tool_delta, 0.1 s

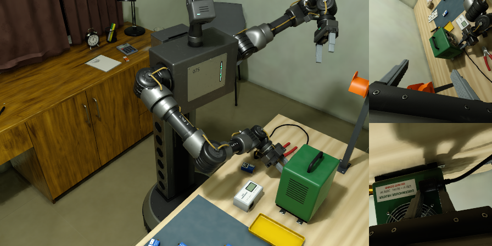R 441 1115 1055, 66 47 -58, 66 0 75, 32. L 540 664 1247, -13 61 -78, -9 78 62, 92. Base. Camera 1187, 0 63 78, 100 0 0

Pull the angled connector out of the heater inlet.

R501501499500500500468 L500500500 B500500500
